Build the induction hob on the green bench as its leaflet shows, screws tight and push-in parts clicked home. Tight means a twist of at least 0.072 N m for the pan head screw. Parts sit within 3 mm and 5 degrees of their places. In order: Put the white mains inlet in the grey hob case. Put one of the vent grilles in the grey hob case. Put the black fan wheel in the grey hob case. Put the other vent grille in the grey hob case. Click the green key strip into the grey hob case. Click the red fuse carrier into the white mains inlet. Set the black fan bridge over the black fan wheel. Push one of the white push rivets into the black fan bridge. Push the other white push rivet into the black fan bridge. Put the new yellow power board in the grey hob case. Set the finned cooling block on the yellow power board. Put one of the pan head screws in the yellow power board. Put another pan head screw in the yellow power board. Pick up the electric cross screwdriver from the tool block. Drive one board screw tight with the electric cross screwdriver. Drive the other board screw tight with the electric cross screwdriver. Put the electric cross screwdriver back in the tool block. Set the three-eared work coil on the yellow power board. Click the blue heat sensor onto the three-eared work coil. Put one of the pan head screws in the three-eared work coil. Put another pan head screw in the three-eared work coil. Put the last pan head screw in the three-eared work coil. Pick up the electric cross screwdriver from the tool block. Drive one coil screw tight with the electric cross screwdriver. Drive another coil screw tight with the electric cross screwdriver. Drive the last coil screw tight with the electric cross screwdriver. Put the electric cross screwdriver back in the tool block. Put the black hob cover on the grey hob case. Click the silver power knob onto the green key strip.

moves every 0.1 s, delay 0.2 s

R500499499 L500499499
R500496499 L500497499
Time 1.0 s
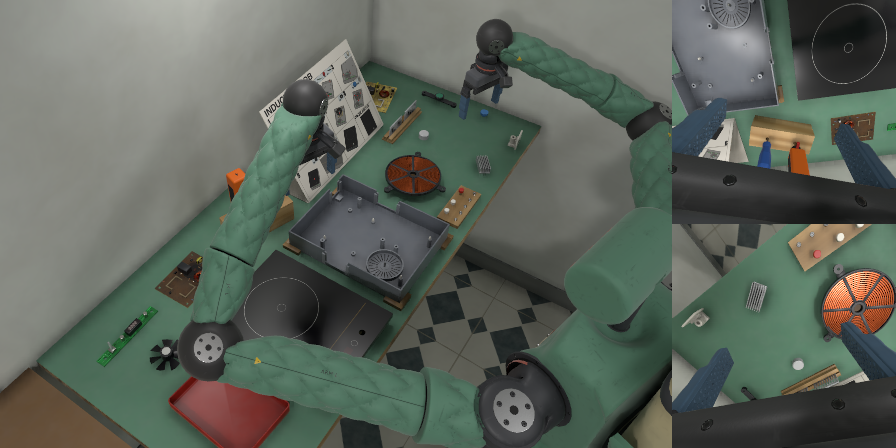C548 R595762589500600500418500442110e708760573 L483742498500600500418500442110e444741391

R501491499e495495501 L501491499e500495505
R501484499e496487501 L501484498e500487504
R501477498e496480501 L501477498e500481504
R500473498e494479502 L501473498e501480506
R500472499e493480502 L500473499e501480507
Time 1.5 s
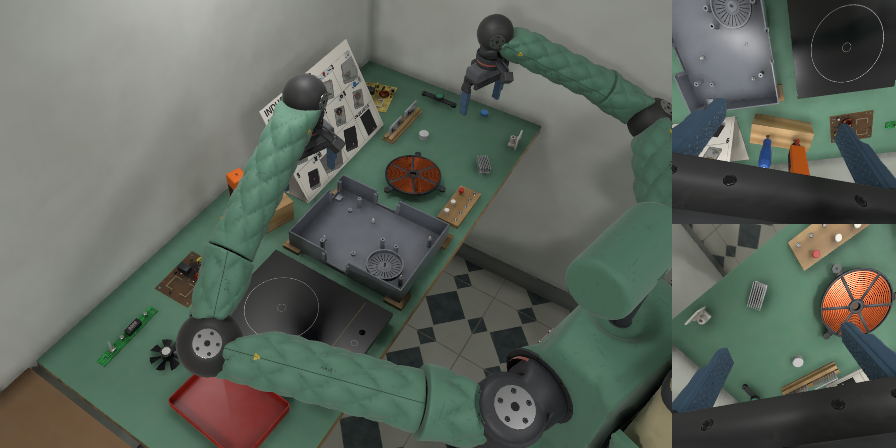C548 R595757589500600500418500442110e708755572 L483736498500600500418500442110e444736391

R500474499e493480502 L500474499e501480506
R500478499e495481502 L500478499e500482505
R500477499e495480502 L501477499e500480505
R500476499e495479501 L501477499e500479505
R501475498e495479501 L501475499e500479505
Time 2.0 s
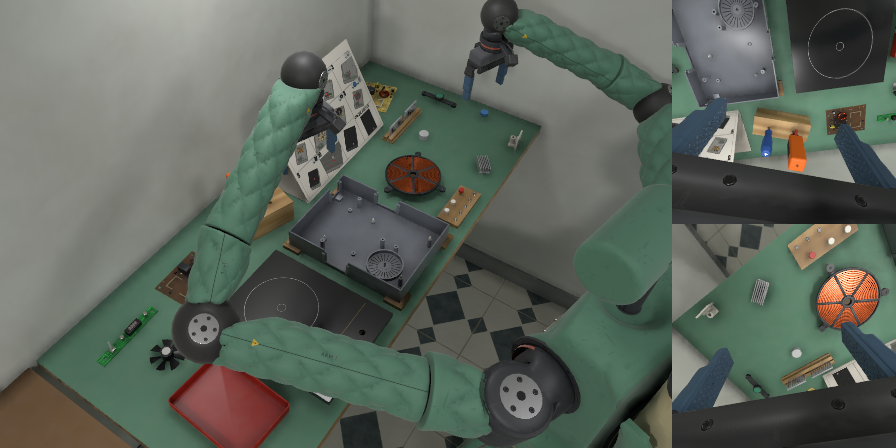C548 R595743590500600500418500442110e708744573 L483723498500600500418500442110e444725392

R501474498e495478501 L500475498e500479505
R500475499e495479502 L500476499e500479505
R500475499e494478502 L500475499e500479505
R500479499e496480501 L501478499e500480504
R501484498e497484501 L501484498e500484503
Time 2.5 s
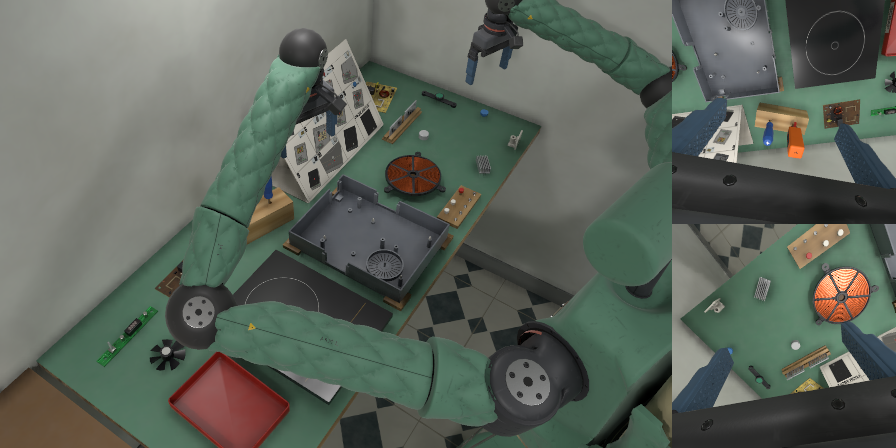C548 R595732589500600500418500442110e708731573 L483712498500600500418500442110e444712392

R501492498e497491501 L500492498
R500496499e493498502
hold
hold
hold
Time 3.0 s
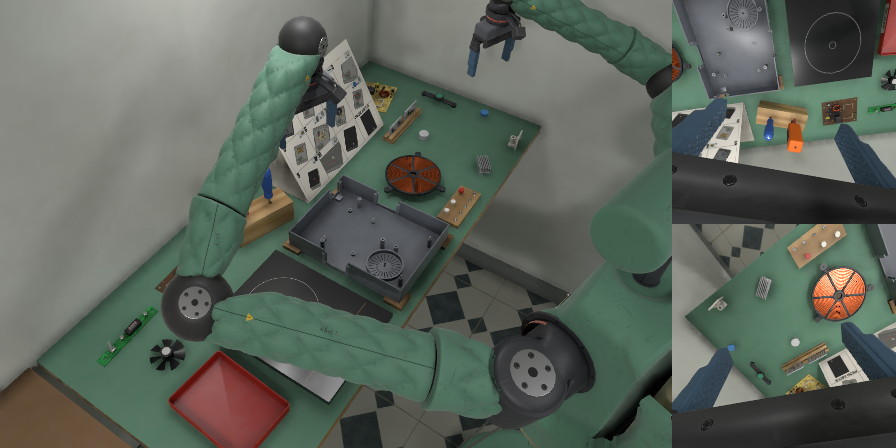C548 R595728590500600500418500442110e708726572 L483708498500600500418500442110e444707391

hold
B503500507
L501498499 B509501522
B516502540
B522503553
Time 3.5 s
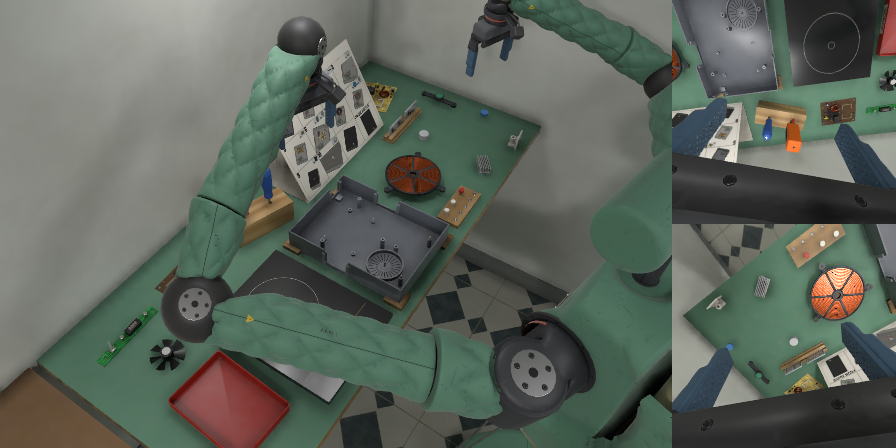C548 R587728589500600500421500439110e703726576 L479707494499600500421499439110e443707387

B525503560
B525503559
B522503552
B517503541
B509501523
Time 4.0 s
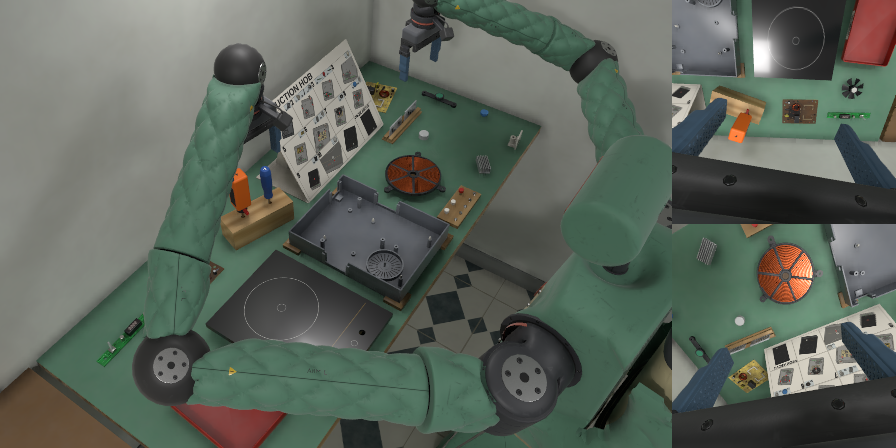C548 R540729585500600500434500425110e658726593 L452708470500600500434500425110e440707359

hold
hold
hold
R499500500
hold
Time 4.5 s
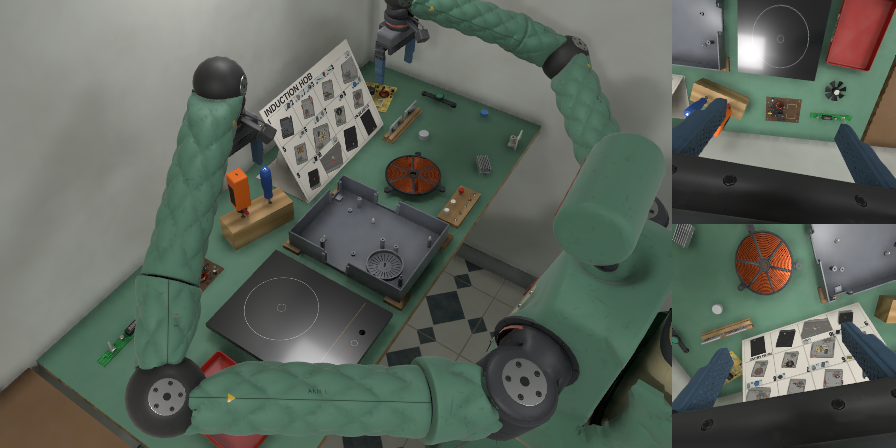C548 R535728583500600500436500423110e648726596 L450707466500600500436500423110e440707352

hold
hold
hold
hold
L501499499 B498499499
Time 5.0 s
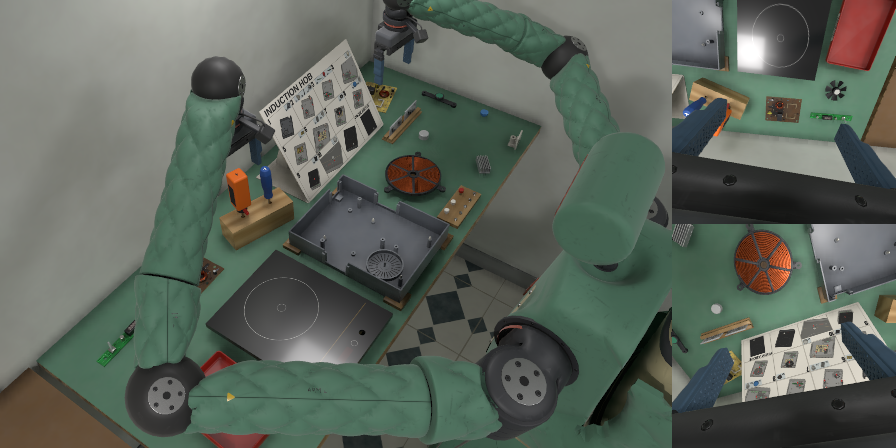C548 R534728583500600500436500423110e648726596 L449708466500600500436500423110e440707353

R500499499 B497498499
L501499499
hold
hold
hold
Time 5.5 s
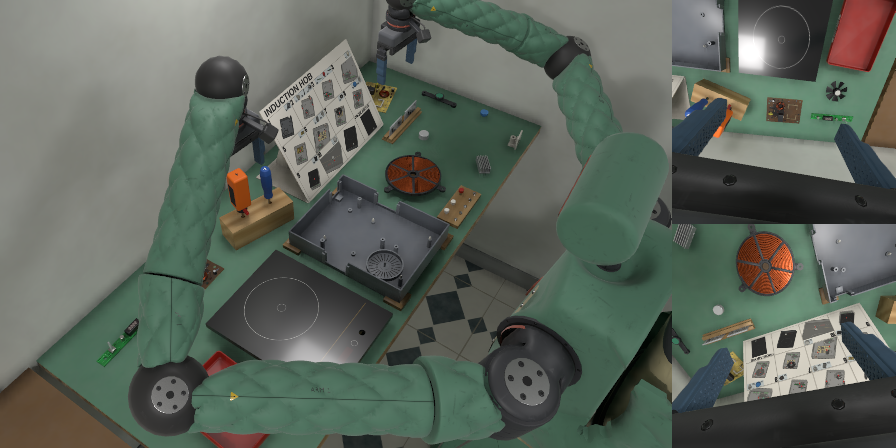C548 R536728583500600500436500423110e649726596 L451708466500600500436500423110e440707353

hold
hold
hold
hold
hold
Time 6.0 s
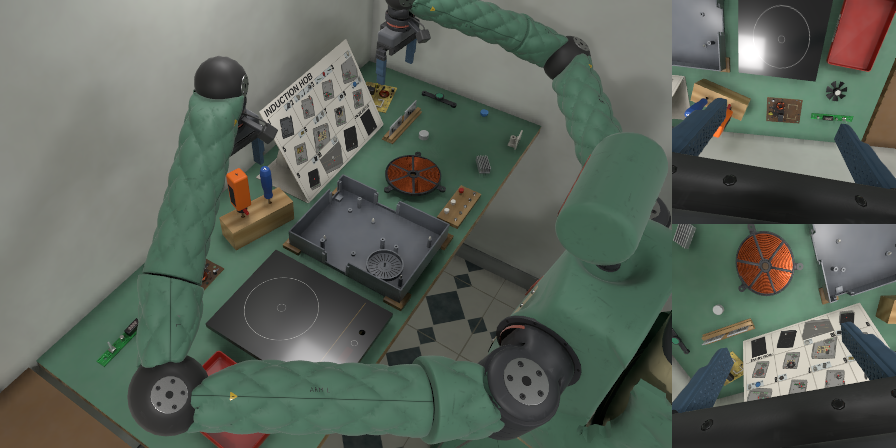C548 R536728583500600500436500423110e650726596 L451708466500600500436500423110e440707353

hold
R512501502500502500500e509496500 L492504493e501499494
R525505507500504500492e527490498 L481510486500500500493e503495483
R541512512500508500500e549483495 L471522478500499500500e507489467
R550520515500512500487e558487492 L465533475500499500492e509489462
R555527517500515501500e559501491 L461542473501498500500e507502465
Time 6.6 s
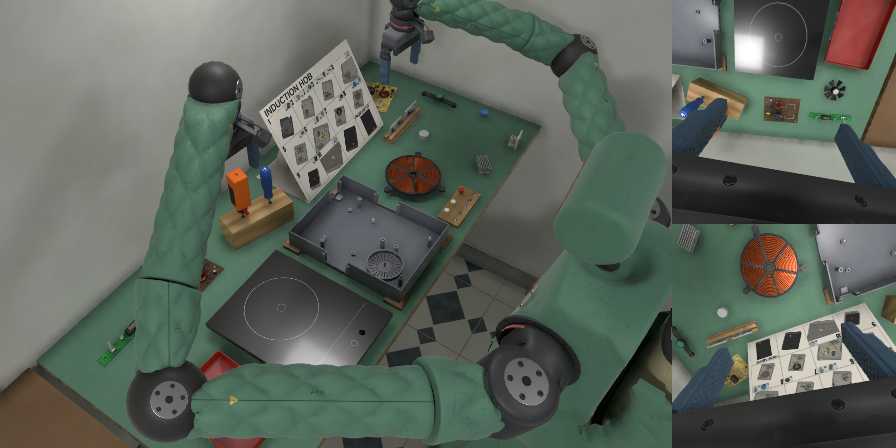C548 R542730586500600500433500426102e662722595 L445711463500600500436500423103e442704344

R556532519500517500490e556514489 L459548473501498500491e502518472
R553534519500519500500e552518488 L461550476500498500500e500525478
R552535518500521500490 L462551477500498500491
R554536518500523500500 L464553476500498501500
R555535517500524500489 L466553476500498501491
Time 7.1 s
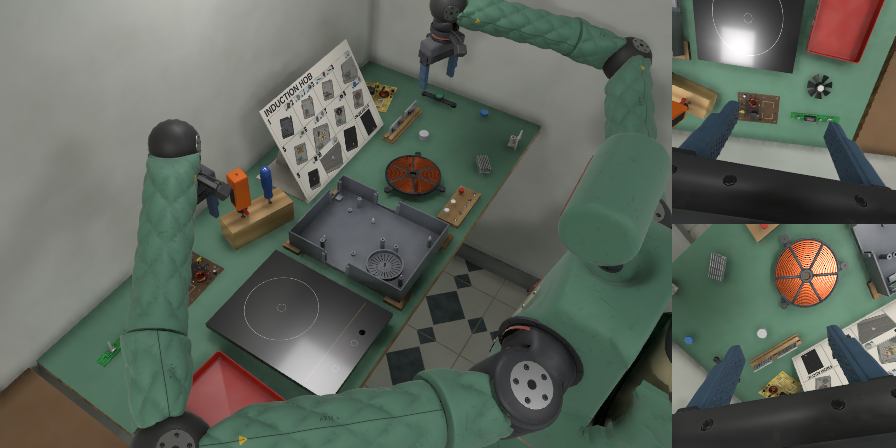C548 R569746595500600500414500449075e694727588 L426735450500600500438500421078e445711327

R555535517500524500500 L469554477500498501500e501522487
R553536517500524500489 L471555479500498500492e501521489
R554538517500524500500 L473560482500498500500e501519491
R552537517500523500490 L476561484500498500492
R553537517500523500500 L481563487500498501500
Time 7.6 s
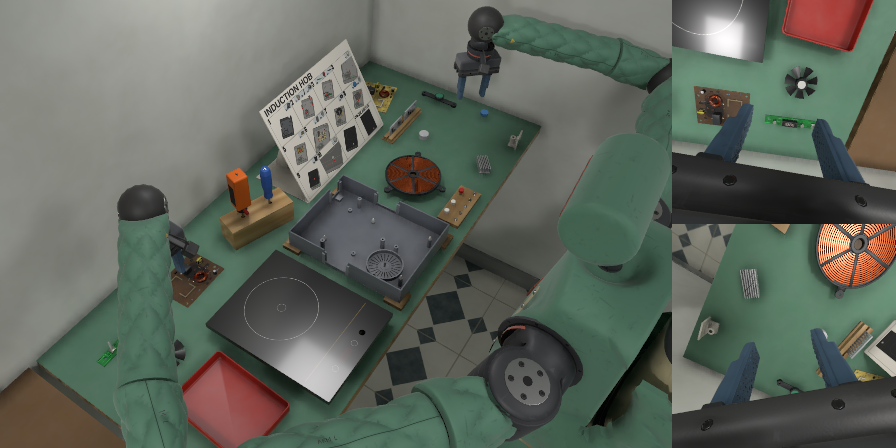C548 R600768606500600500400500493052e721734576 L408766438500600500441500419061e447723318

R553537518500522500492 L486565490500498501495
R553537517500520500500 L491564493501498500500
R553537517500519499494 L494562495501498500500e497518506
R549538515500516499500 L497549497e497513506
R545539514501513500500e519502483 L499536499e496510507
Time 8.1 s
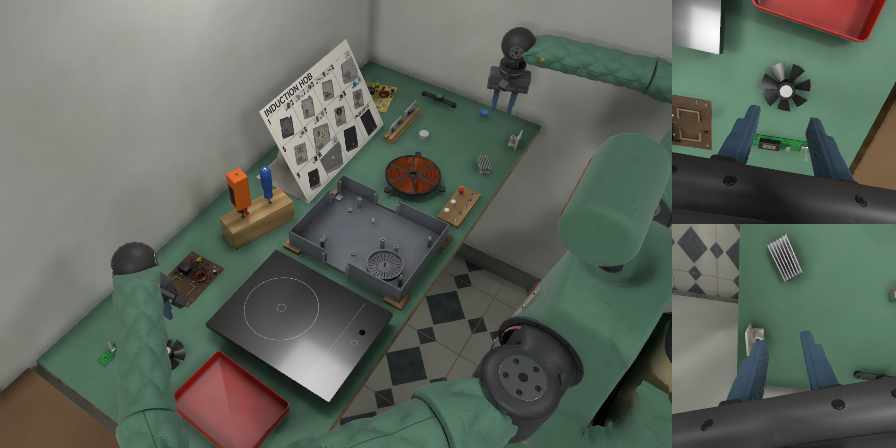C548 R624786615500600500404500528028e741735561 L401797434501600500444500417048e447733316

R531535510501509500500e511504489 L500522499e496506507
R518529505501506500500 L501514499500500500503e497504506
R505518501500503500500 L500504499e497502505
R502511499500501500503 Le497502505
R500504499
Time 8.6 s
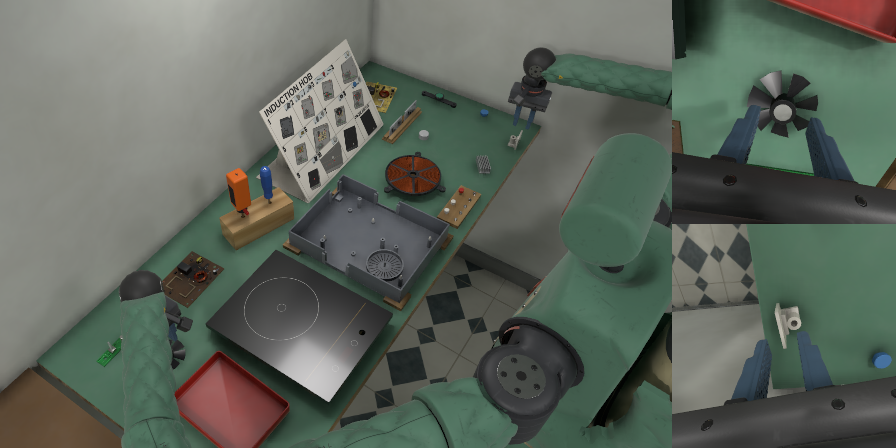C548 R641805621500600500411500545028e748736554 L401812434500600500444500417049e446736317

R500500498501500500496 L500498498500500500495
hold
R500498499500500500500
hold
R500498499
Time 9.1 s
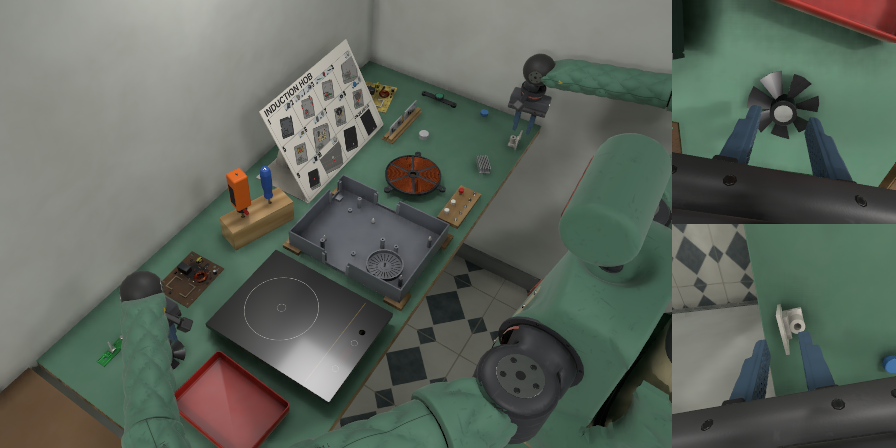C548 R641806620500600500411500545026e748736554 L401812434500600500444500417046e446736317

hold
hold
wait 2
R500496498 L500498498
hold
hold
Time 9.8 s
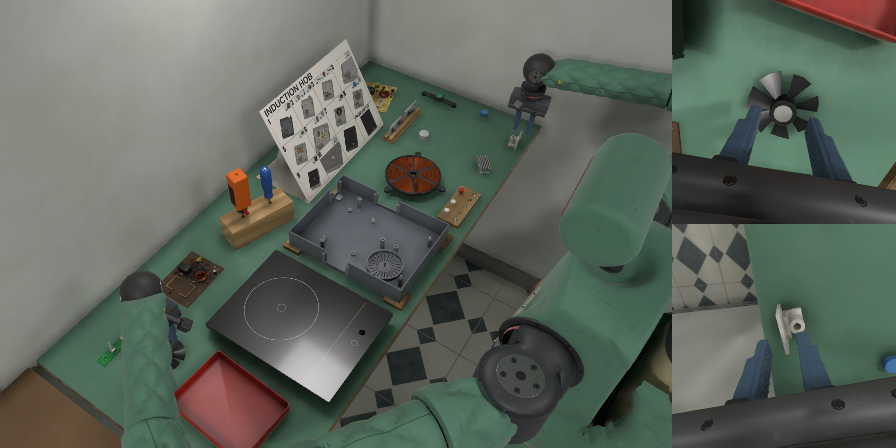C548 R641806621500600500411500545026e748736554 L400812434500600500444500417046e446736317

L501499498
hold
hold
R500502498
R500507497500501500500
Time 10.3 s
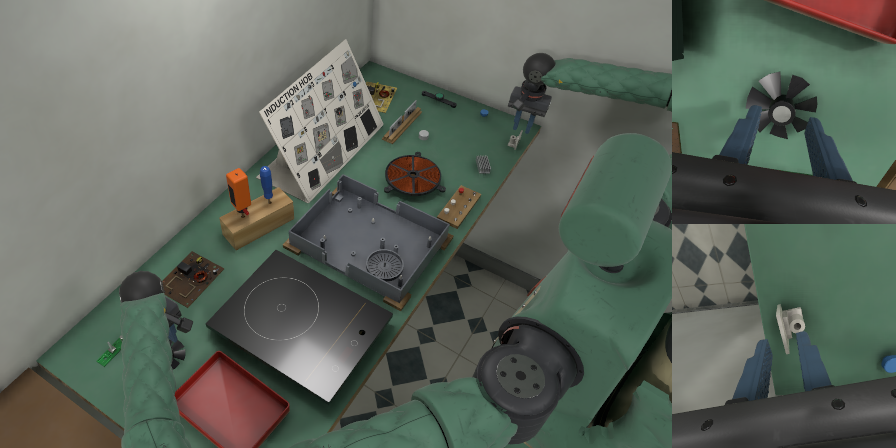C548 R641806620500600500411500545026e748736554 L401811433500600500444500417046e446736317

R500510498
R500511498
R500511499 L500499499
R500510499
R501506499
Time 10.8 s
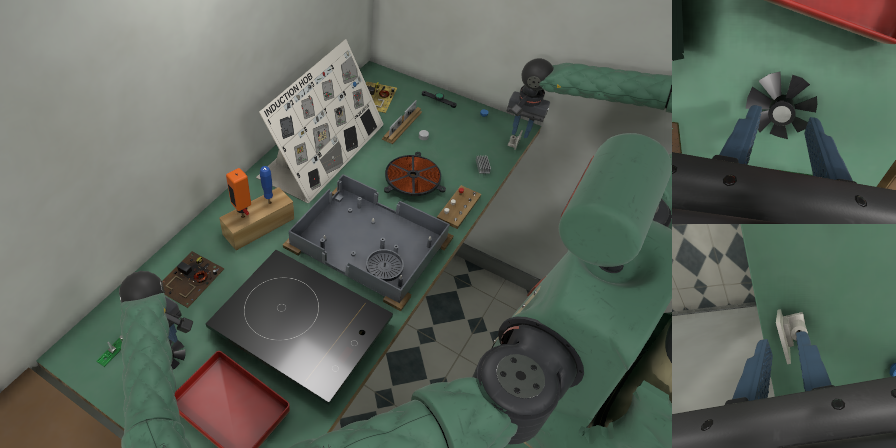C548 R640812620500600500411500546026e747736555 L401811433500600500444500417046e446736317

hold
hold
R500498499500500500474
hold
hold
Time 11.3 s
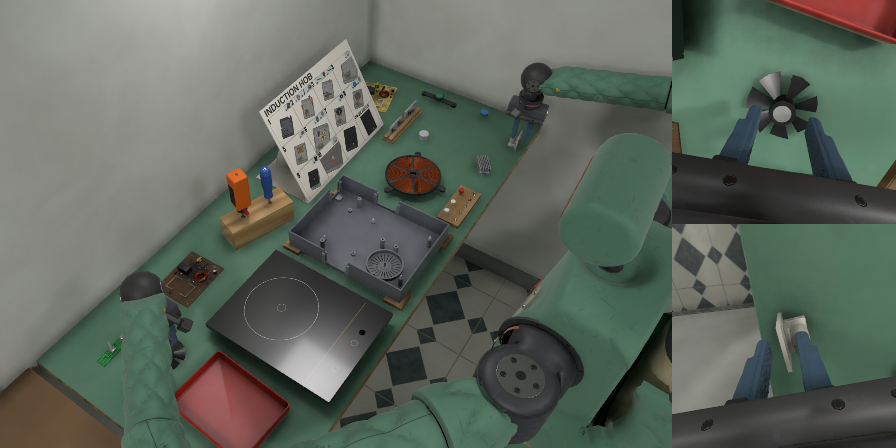C548 R641813620500600500411500546014e747736555 L401811433500600500444500417046e446736317

hold
hold
hold
R497486497501502500500
R491475495501506500500
R475468488500513500500
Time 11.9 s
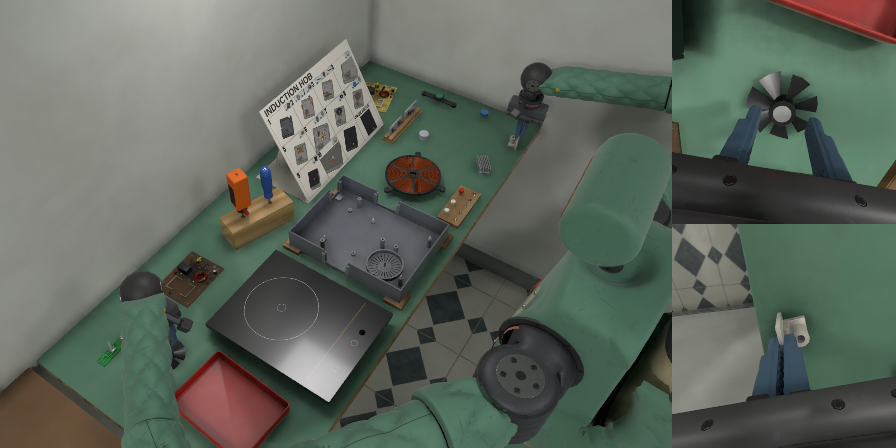C548 R640812620500600500412500547003e747736555 L401811433500600500444500417046e446736317

R457470482500520500500
R445474477500527500500
R440479475500532500500
R439483474500536500500
R438484473500540501500
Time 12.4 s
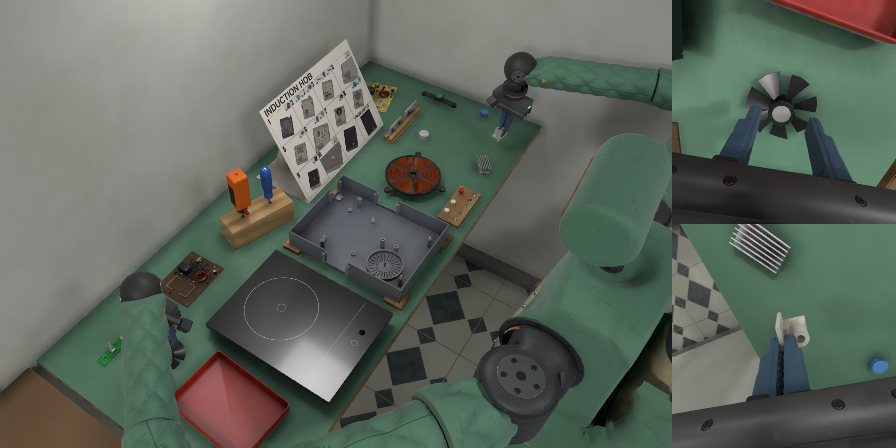C548 R619799611500600500436500577003e737736565 L400812433500600500444500417046e446736317

R440485474500541501500e452501535
R440486475500543501500e448499534
R440487475500545500500e445498533
R441489475500546500500e443499531
R441489475500546500500e441499529
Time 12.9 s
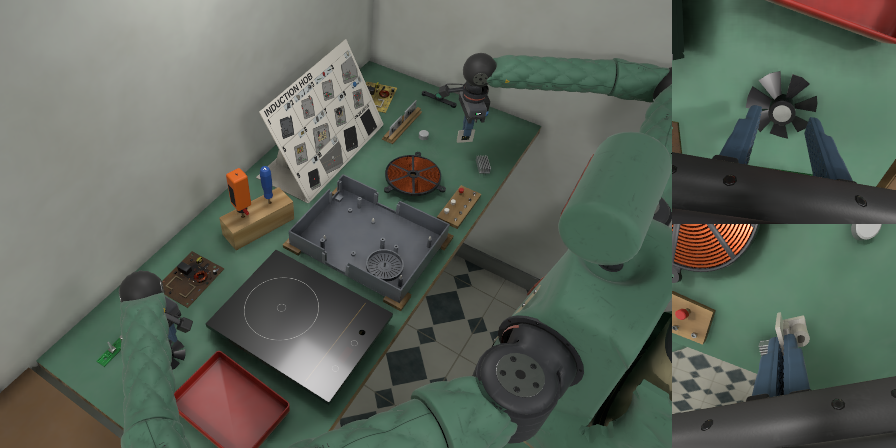C548 R584792597500600500513500599003e713736581 L401812433500600500444500417046e446735317

R441489475500547501500e438498524
R440489474500548501500e434498523
R441490475500547501500e435498520
R440490474500547500500e432498517
R440491475500546500500e431498514
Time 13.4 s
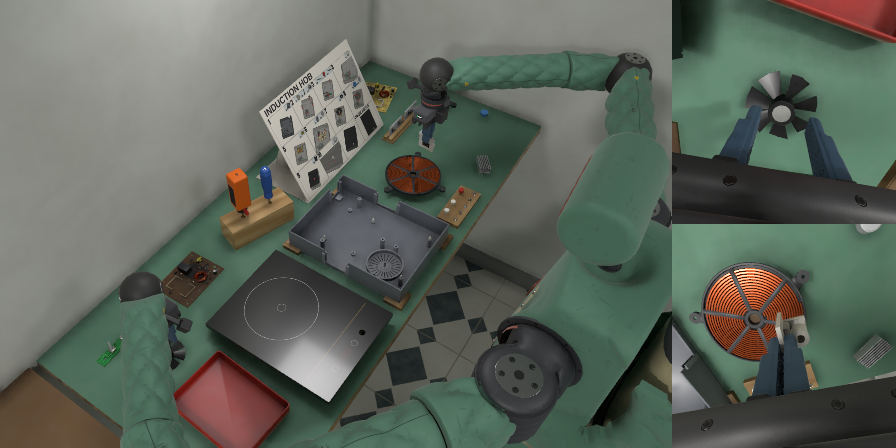C548 R553787584500600500582500557003e683735592 L400811433500600500444500417046e447735316

R439493474500545500500e429498510 Le498506507
R438493475500543501500e427495506
R438495474501541501500e428500503 Le497505505
R438495474500538501500e426501499
R440502475500533500500e430501496
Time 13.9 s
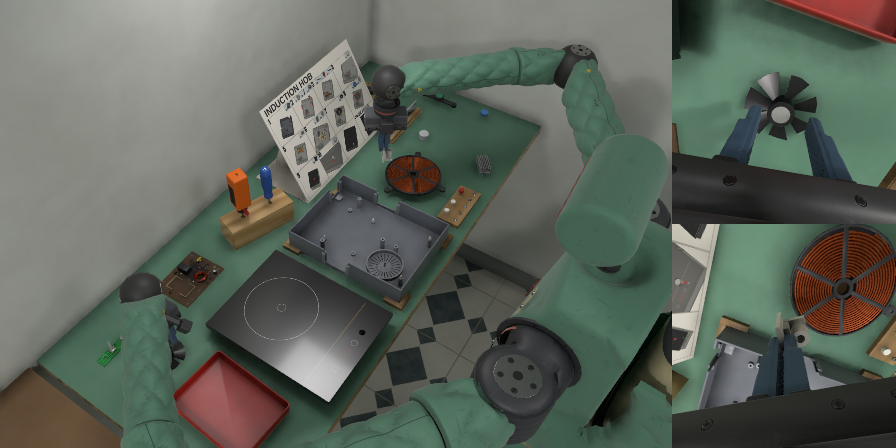C548 R524784572500600500600500490003e649733596 L400812433500600500445500417046e447737316

R441511475500529500500e429504492
R454517481500522501500
R472521488500515501500
R490520496500508501500
R499515499
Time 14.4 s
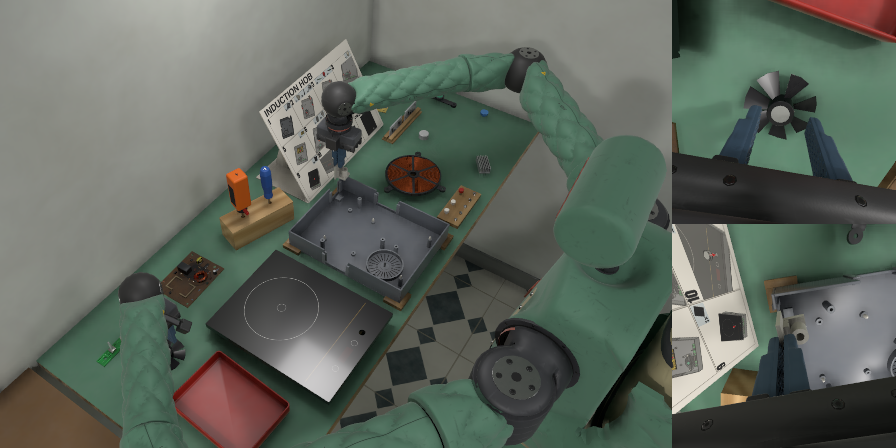C548 R498792560501600500584500446003e621734593 L400812433501600500444500417046e447737316

R502507500
hold
R501500500
hold
R501499500500501500500
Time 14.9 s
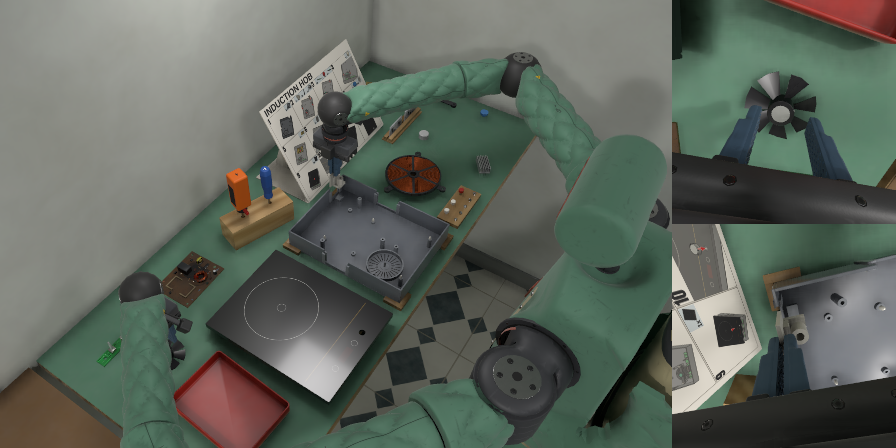C548 R498795560500600500584500445003e620736593 L400812433500600500445500417046e447737316

hold
R502496500500499500500
R506487502500496500500
R514477505500493500500
R532474512500486500500
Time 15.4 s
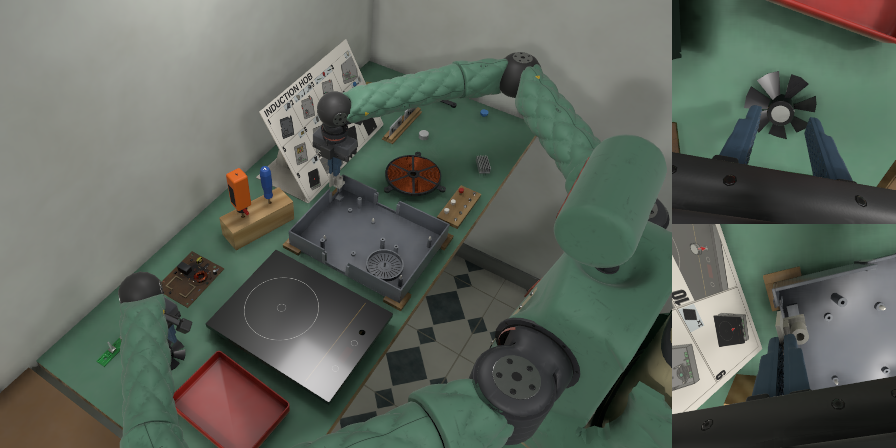C548 R499792561500600500585500447003e621736593 L400812433500600500444500417046e447737316

R550478520500478500500
R561486525500471500500e556496506
R563493525499467500500 Le497499508
R564497525499463500500
R564499526500460500500
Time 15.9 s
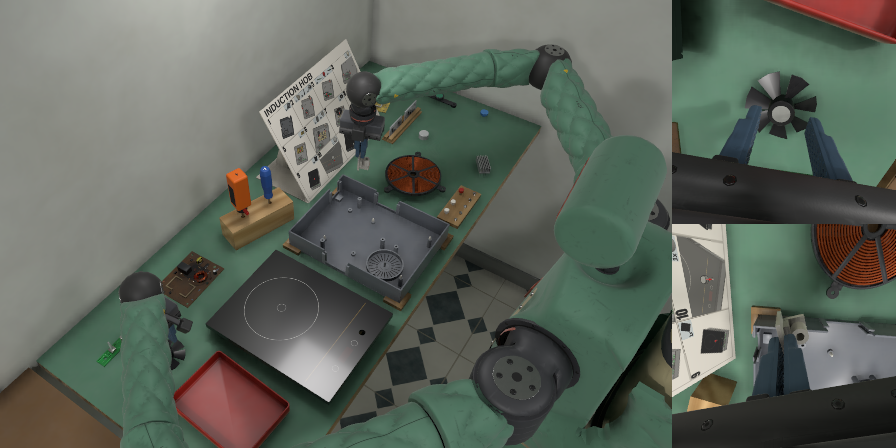C548 R522785570500600500599500484003e646732596 L401811433500600500444500417046e447737316

R565502526500457499500
R563501525500456499500
R563503525500454500500
R561504524500454500500
R560504524500454500500
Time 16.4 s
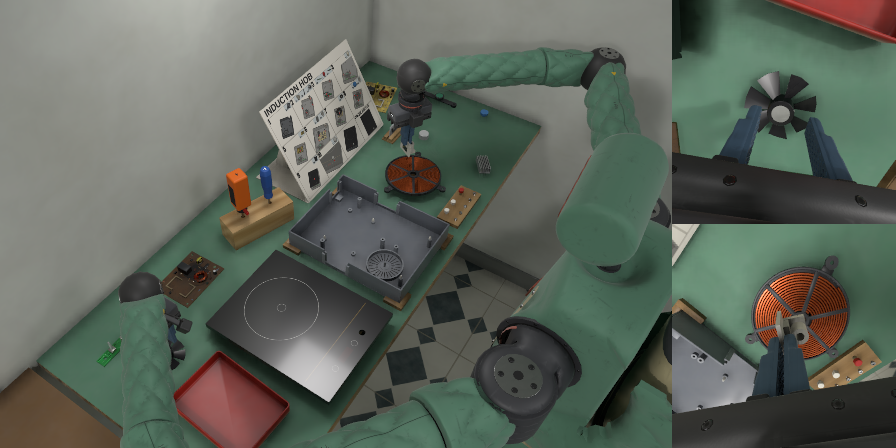C548 R554786584500600500582500557003e681734593 L400812433500600500444500417046e447736316

R561504525500453500500
R560505523500454500500
R561505524501453500500
R560506524501454500500
R560507523500455499500
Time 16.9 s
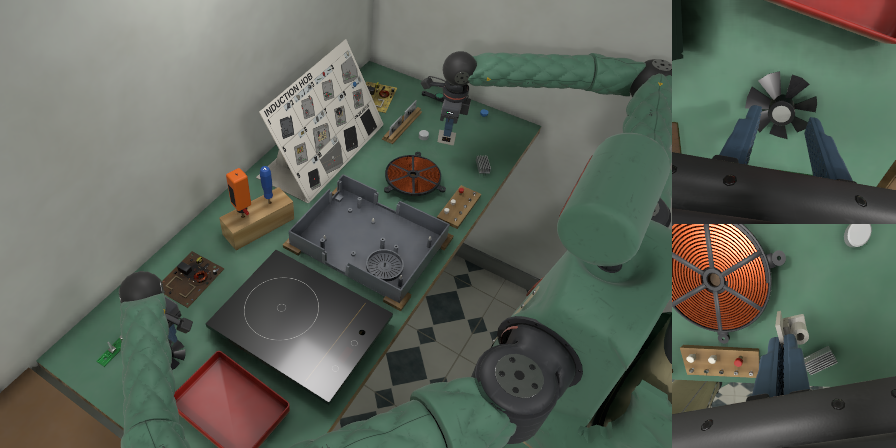C548 R588789598499600500505500600003e711736582 L401811433500600500444500417046e447736316

R560507523500456499500
R562507525500457500500
R562509525500461500500
R562511524500464500500
R559515522501468500500
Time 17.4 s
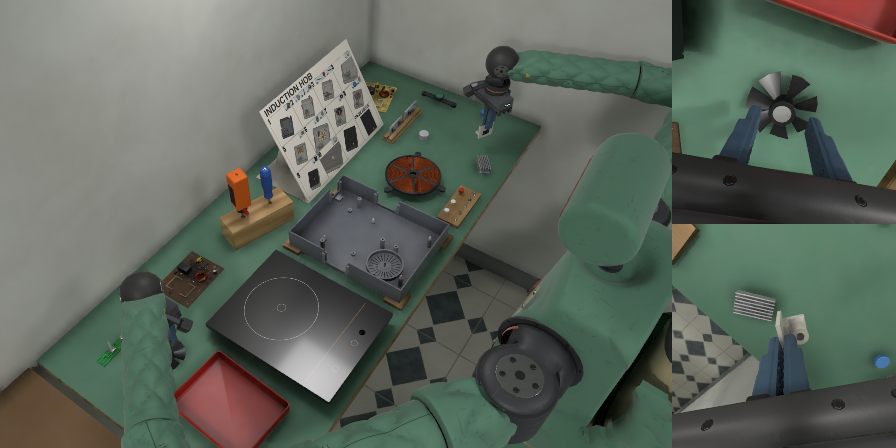C548 R616793610500600500441500581003e735736566 L401811433500600500444500417046e446736317

R558519522501471500500
R544523517500478500500
R527524510500485499500
R511521503500492499500
R503514500
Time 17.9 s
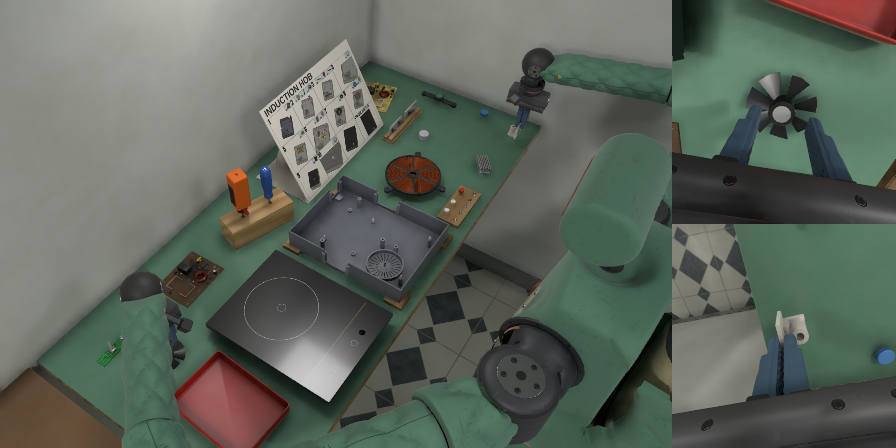C548 R641806621500600499411500546003e747733555 L401811433500600500445500417046e446736317

R500506499
Re498511502
hold
Re498510502
hold
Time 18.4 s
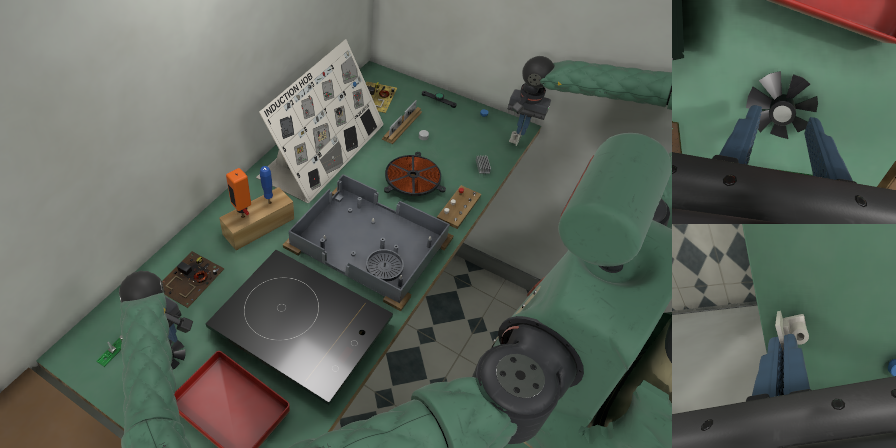C548 R641809621500600499411500546003e747734555 L401811433500600500444500417046e446736317

hold
Re498509502
R499499498
R499501497e497509504 Le497501505
R499503497
R499503498
R500503499
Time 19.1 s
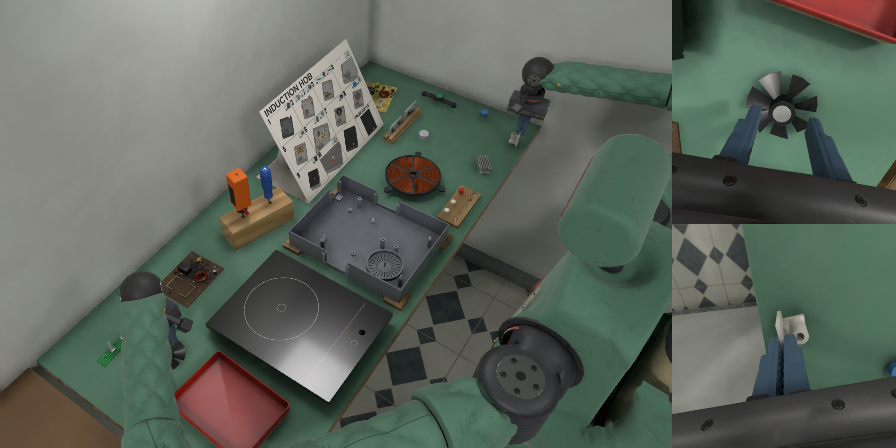C548 R641810620500600499411500546003e747736555 L401812433500600500444500417046e446736317

R500504499
R500504499
R500503499
R501503499
R500498499
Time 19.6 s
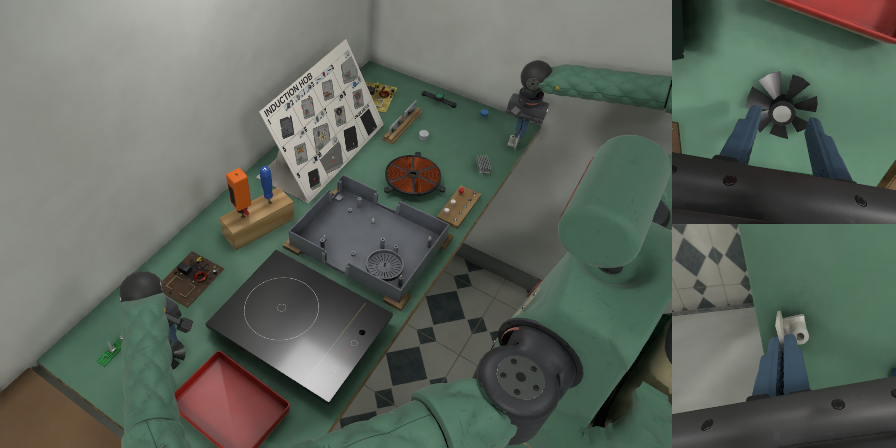C548 R640812620500600499411500546003e747736555 L401811433500600500444500417046e446736317

hold
hold
hold
hold
hold
R501498498501500500523
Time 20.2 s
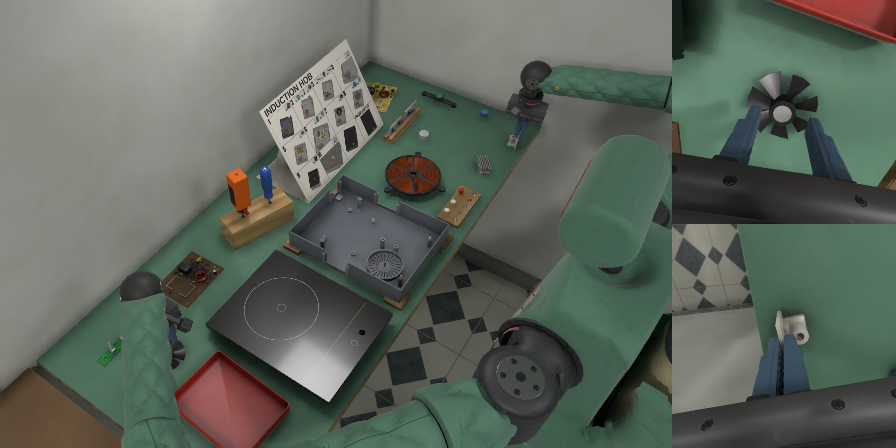C548 R640812620500600499411500546003e747736555 L401811433500600500444500417046e446736317

hold
hold
hold
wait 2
R500486499
R500476499
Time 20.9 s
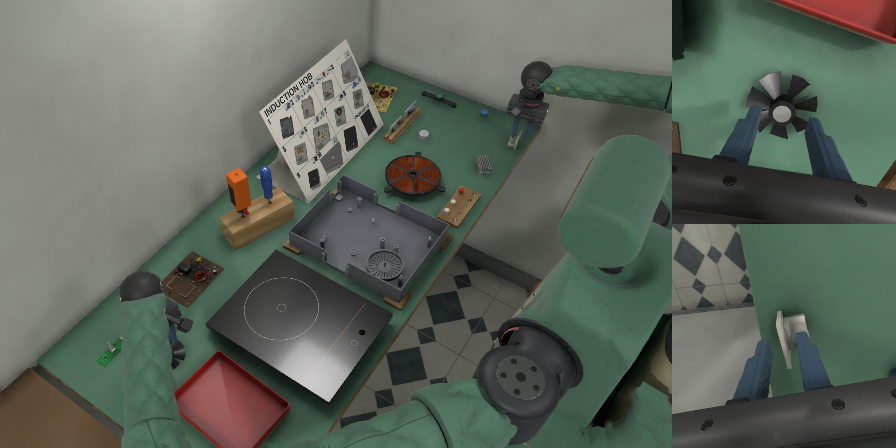C548 R640812620500600500411500546026e747736555 L401811433500600500444500417046e446736317

R501476498
R501484497
R500495498
R499503499
R500504499
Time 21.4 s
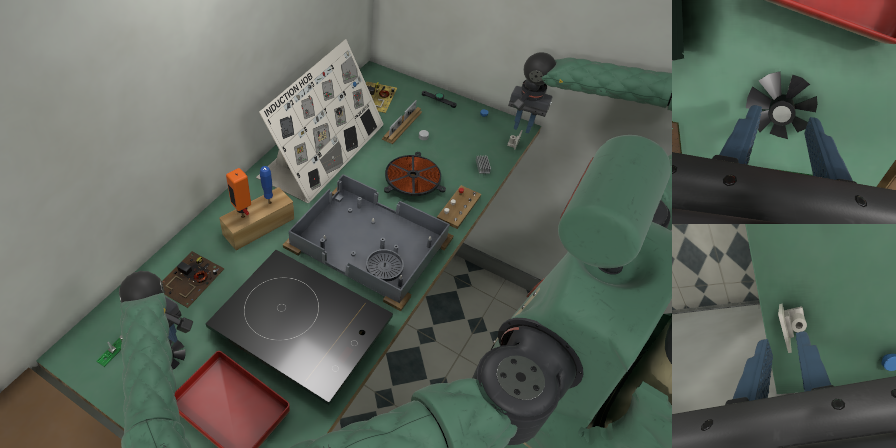C548 R641804620500600500411500546026e748735554 L401811433500600500444500417046e446736317

hold
hold
hold
R499503499
R498508499
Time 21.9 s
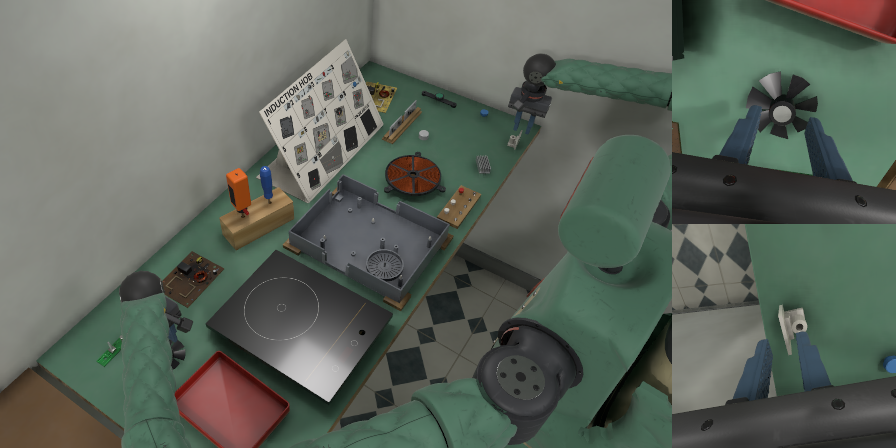C548 R641806620500600500411500546026e748735554 L401811433500600500444500417046e446736317

R499511499
R500511499
R500510499
R500508499
R501504499
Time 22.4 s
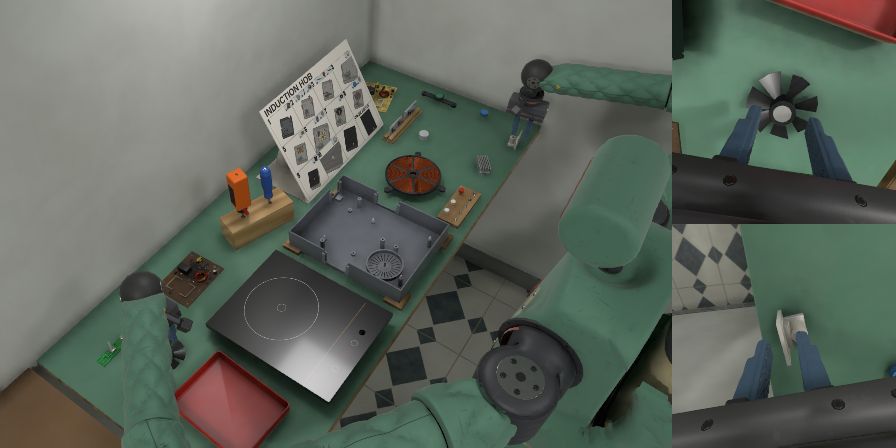C548 R640812620500600500411500546026e747735555 L401811433500600500444500417046e446736317

hold
hold
R500498499500500500474
hold
hold
hold
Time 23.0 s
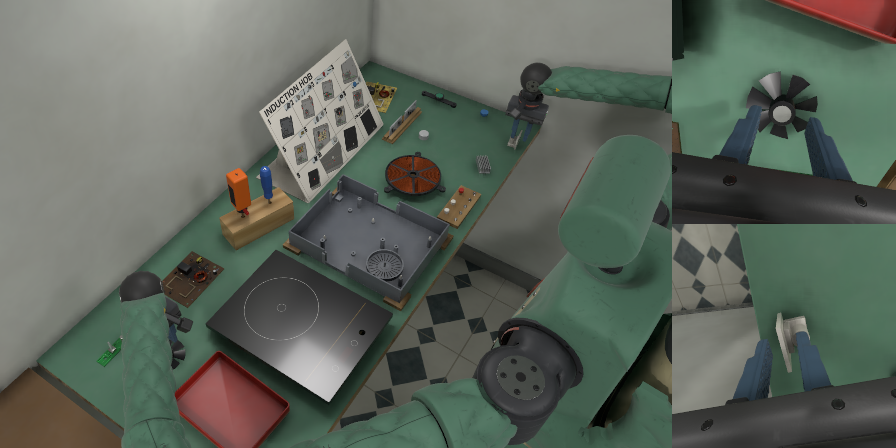C548 R640813620500600500411500546023e747735555 L401811433500600500444500417046e446736317

hold
hold
R497487498500502500500
R492475495500506500500
R475469489500513500500
R457469481500521500500
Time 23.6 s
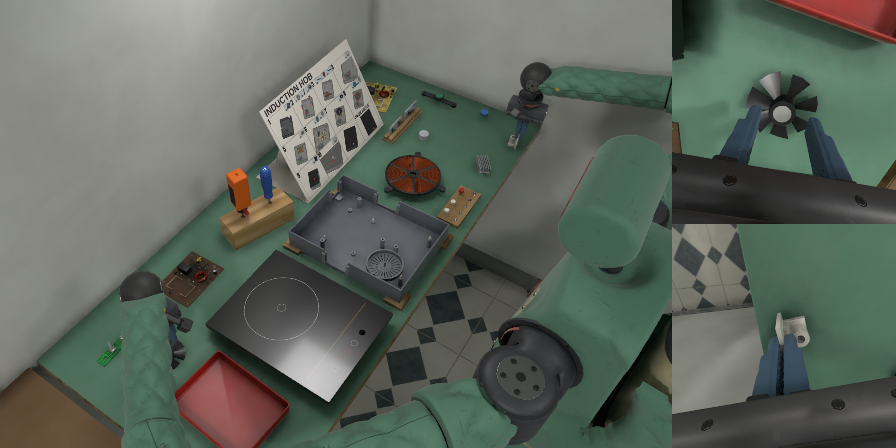C548 R639809620500600500413500549003e747735555 L401811433500600500444500417046e446736317

R444474477500527500500
R440479475500532500500
R438483474500536500500
R438484474500540500500
R439485474500542500500
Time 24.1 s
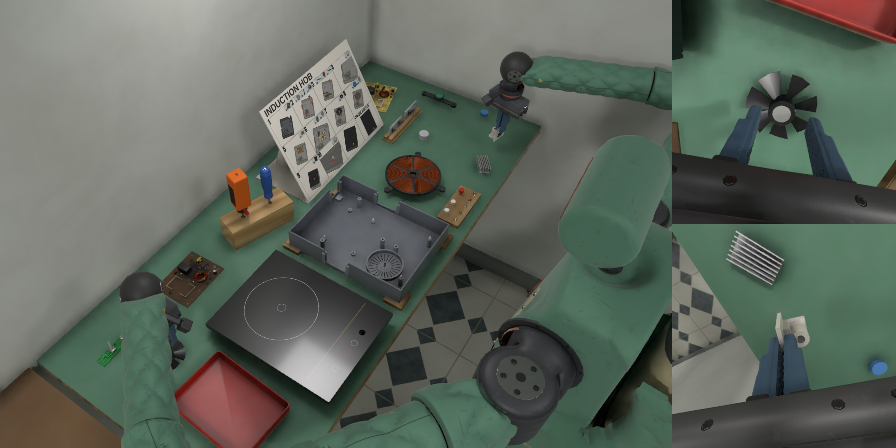C548 R615798610500600500441500581003e732737568 L400812433500600500444500417046e446736317

R440486474500544501500e449502534
R442487475500544501500e448499531
R440487475501546501500e443498530
R441489475500547500500e440502528
R441489475500548500500e437501526
